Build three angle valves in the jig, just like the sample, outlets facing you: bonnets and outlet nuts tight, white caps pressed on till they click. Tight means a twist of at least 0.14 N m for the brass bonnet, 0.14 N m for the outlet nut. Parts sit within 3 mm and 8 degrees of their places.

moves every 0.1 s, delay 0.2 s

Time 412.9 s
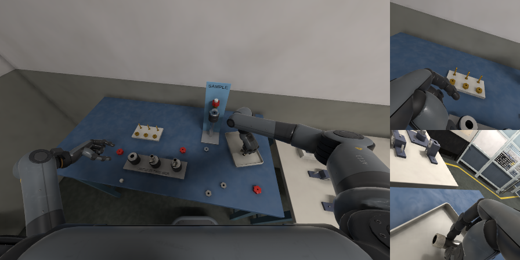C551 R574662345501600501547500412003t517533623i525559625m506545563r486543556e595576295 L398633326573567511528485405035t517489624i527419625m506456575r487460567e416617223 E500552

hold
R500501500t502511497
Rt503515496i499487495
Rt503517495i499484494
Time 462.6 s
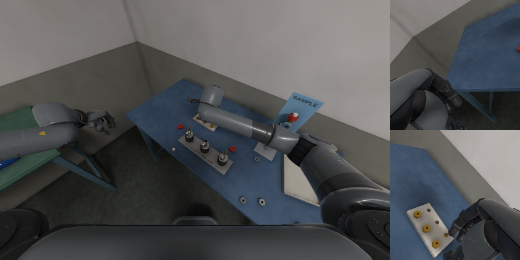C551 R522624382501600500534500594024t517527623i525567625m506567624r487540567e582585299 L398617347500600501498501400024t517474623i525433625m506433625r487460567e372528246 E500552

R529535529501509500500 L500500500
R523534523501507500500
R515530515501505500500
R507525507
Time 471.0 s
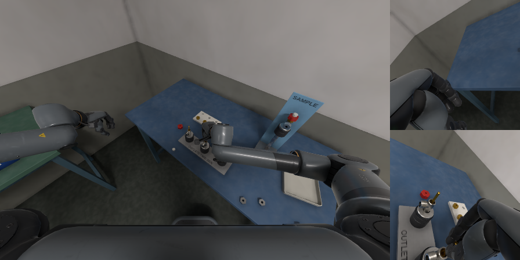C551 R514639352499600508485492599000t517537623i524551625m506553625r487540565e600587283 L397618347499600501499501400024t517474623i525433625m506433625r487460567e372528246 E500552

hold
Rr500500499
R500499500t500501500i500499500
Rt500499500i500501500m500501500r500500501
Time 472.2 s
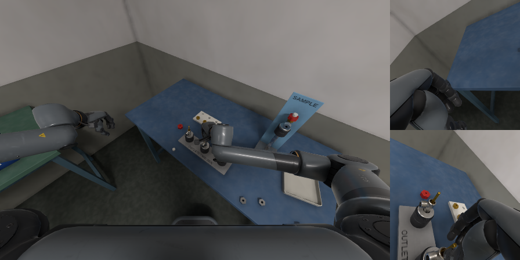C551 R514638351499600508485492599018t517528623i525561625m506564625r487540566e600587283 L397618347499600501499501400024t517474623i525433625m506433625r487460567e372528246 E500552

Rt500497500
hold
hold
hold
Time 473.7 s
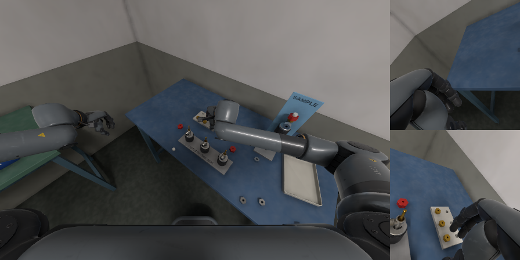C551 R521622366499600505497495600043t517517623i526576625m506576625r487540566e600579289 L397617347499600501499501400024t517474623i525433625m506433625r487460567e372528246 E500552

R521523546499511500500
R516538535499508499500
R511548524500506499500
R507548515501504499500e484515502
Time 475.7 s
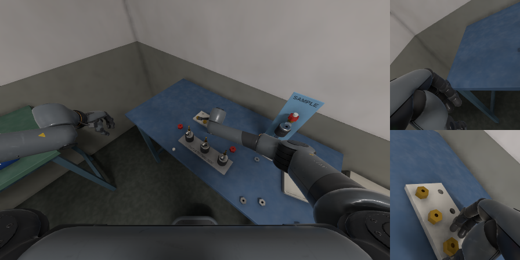C551 R529665395501600500520499598043t517517623i526576625m506576625r487540566e573591298 L397617347499600501499501400024t517474623i525433625m506433625r487460567e373528246 E500552

hold
R500501500t500506500i499494500m500494500
Rt500511500i499489500m500489500
Rt500512500i499488500m500488500
Rt500511500i499487500m500488500
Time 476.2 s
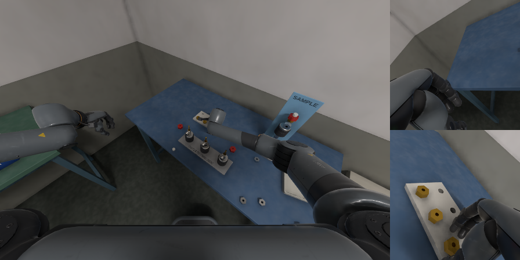C551 R529665395501600501520499598038t517520623i526574625m506574625r487540566e573592298 L397617347499600501499501400024t517474623i525433625m506433625r487460567e373528246 E500552

Rt500509500i499494500m500495500
Rt500502499i500497499m500498499
Rt501512496i500494497m500495497r500500498
Rt503521492i499489496m500490495r500500497
R500501500t503524491i499488496m500488495
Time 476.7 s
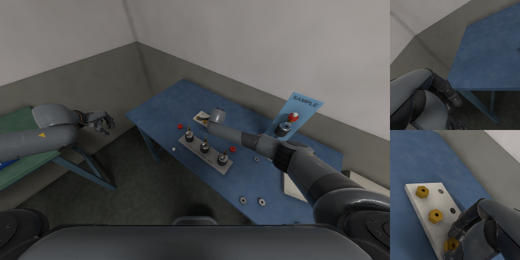C551 R529665395501600501520499598020t516528624i525564626m506564625r487540566e573592298 L397617347499600501499501400024t517474623i525433625m506433625r487460567e372528246 E500552

Rt503525491i499486496m500487495r500500497
Rt503524492r500500497
hold
Rr500500497
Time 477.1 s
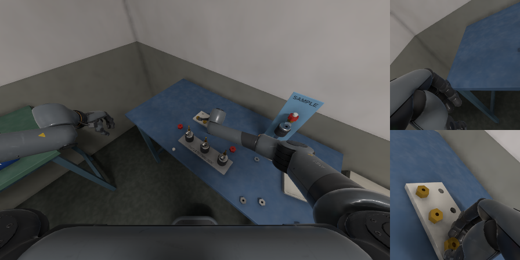C551 R529665395501600501520499598018t517530623i525563625m506563624r487540563e573592298 L397617347499600501499501400024t517474623i525433625m506433625r487460567e372528246 E500552

Lt515495500i501488501m500495501r500500501
Lt539477493i504464497m500472504r500501516
Rr500501498 Lt550458478i506444487m500441496r499474547
Lt537444462i506441474m500428480r494423546
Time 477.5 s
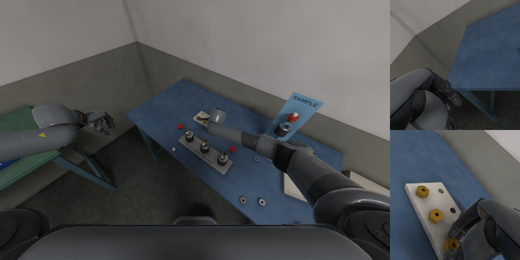C551 R529665395501600501520499598018t517529623i525563625m506563625r487540559e573592298 L397617347499600501499501400025t519473624i526430625m506432625r487460567e372528246 E500552

Lt504442457i504460476m500449479r492403517
Rr500501499 Lt489461471i502481484r493425488
Lt485481486i500497497m500490491
Lt494498500i499507507m500502501r499490492
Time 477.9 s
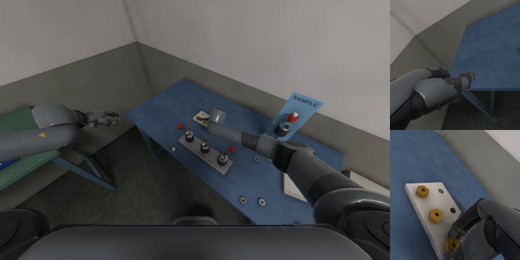C551 R529665395501600501520499598018t517529623i525563625m506563625r487541558e573592298 L397617347499600501499501400039t573417589i532365605m506359613r482394620e372528246 E500552

Lt497513508i496537525m500543518r502518511
Lt491528512i493569527m500589504r506569513
Lt479540509i492580515m500594467r508594480
Lt468543499i495556502m500560455r506574455
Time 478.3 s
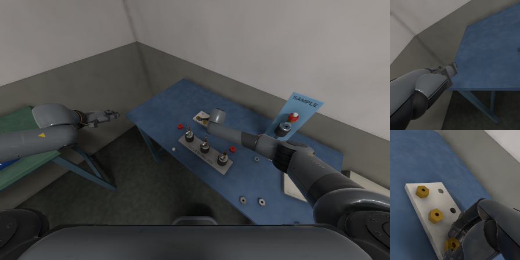C551 R529665395501600501520499598018t517529623i525563625m506563625r487542557e573592298 L397617347499600501499501400019t559401578i532370610m506362614r479364605e372528246 E500552

Lt474533494m500519468r502532453
Lt486517495i499508498m500503490
Lt490508493i500499500m500501494r500500492
R500499500 L501501501500501499500t491504495i500496501m500500495r500500497
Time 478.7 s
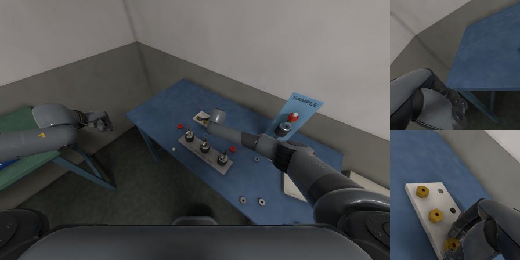C551 R529665395501600501520499598018t517529623i525563625m506563625r487542557e573592298 L397617347499600501499501400000t535448588i523454623m506456582r487459575e372528246 E500552

R500493500e504495502 L505507507500505495500t491504494
R500484499e509492502 L510513514501509491500t491504495
R500477494500497500500e517491499 L516517517502510486500t492504494i501488506
R500473487500493500500e525490496 L522520516503509482500t492505495
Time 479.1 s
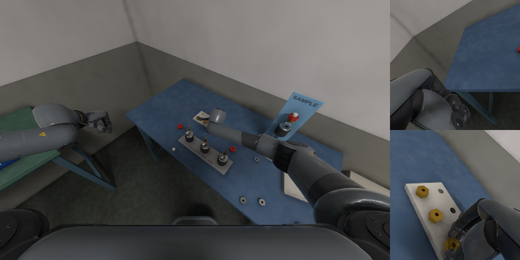C551 R529664395501600501520499598017t517529623i525563625m506563625r487542557e573591298 L398619348503600501496501400000t534453587i522466617m506456576r487460567e372529247 E500552

R501468478500488500500 L531522510503504478500t492505494
R501462469500483500500 L540524503502497474500t492506495
R500464468499483500500 L539520498500493475500i501489505e498522511
R499473474499486500500 L530514495498493480500t493506495e497527500
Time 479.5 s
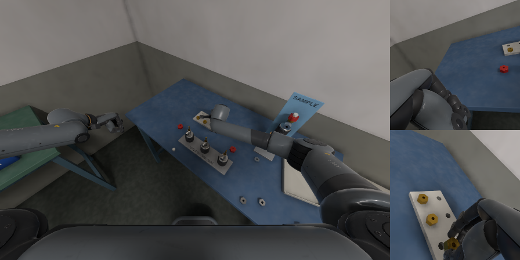C551 R529653389501600501510498600017t517529623i525563625m506563625r487542557e585587296 L410628354529596503485507401000t534454586i522466617m506456575r487460567e372536257 E500552

R498479480500488500500e512492496 L522511495498494485500e496532491
R498480482500489500500e517486494 L520511496498494486500i502481509e497534488
R497480479499487500500e511488498 L523512495497494485500t496502496e499538487
R493474470499481500500e521478491 L536515493495493480500t498500498e503552485
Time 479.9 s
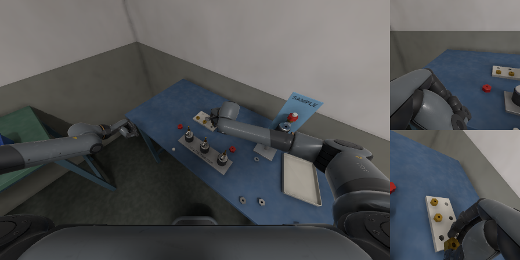C551 R528640378501600502488499599017t517529623i525563625m506563625r487542557e596581291 L425634354557582505496508400000t532459584i523462619m506456575r487460567e371547258 E500552

R487471461500474501500e523472490 L548518491494492476500i500499500
R479474460500469501500 L554518491495494476500t498499498i500501500
R473482462500468500500 L556517493497496478500t498499498i500502499
R475489469500472500500 L559515496499498482500t498498498i500501500
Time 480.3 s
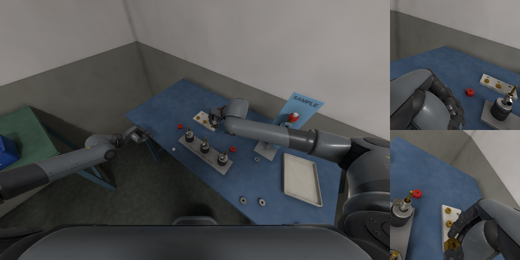C551 R525630366501600502460499592017t517529623i525563625m506563625r487542557e606572286 L441640350578562506508500400000t527459582i524450625m506456575r487460567e372570251 E500552

R483497478499479500500 L560514497501499486500i500501500
R492507489499488500500 L560511497503500489500t499499499i500501500
R498514496 L560508497505501492500
R500511499 L554507498505502494500t500499499
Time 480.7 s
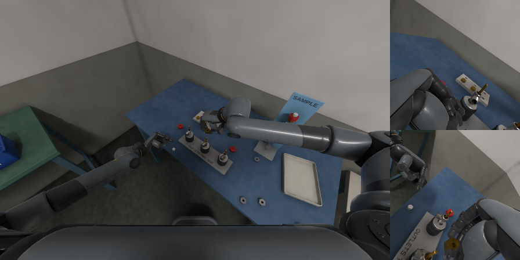C551 R515625352501600502427499568017t517529623i525563625m506563625r487542557e608566286 L468646348592538508511495401000t525458581i524451624m506456575r487460567e384595248 E500552

L544506499504501495500t500499499
L533506500502500497500t499499499i500501500
L522505500501500498500
L511502500
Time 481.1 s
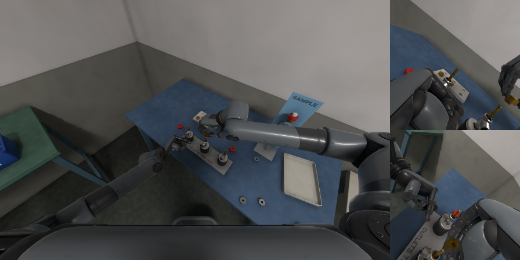C551 R514629351501600501424500565017t517529623i525563625m506563625r487542557e607568287 L491649347596528508508500400000t524457581i524452624m506456575r487460567e399609249 E500552

Lt500499500
hold
hold
R500504500500500501500
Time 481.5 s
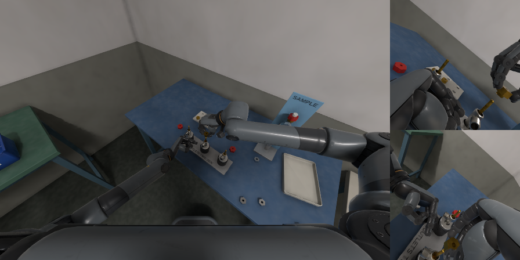C551 R514629351501600501424500565017t517529623i525563625m506563625r487542557e607568287 L497650347596526508508501400000t523456581i523453624m506456575r487460567e404613249 E500552

R500507501499500502500
R501507501
R501506500
R500507500
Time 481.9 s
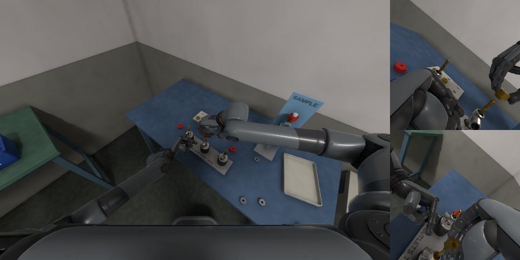C551 R514630351499600501424499565017t517529623i525563625m506563625r487542557e607568286 L497650347596526508508501400000t523456581i523453624m506456575r487460567e405613249 E500552

R500507500
R500505499
hold
hold
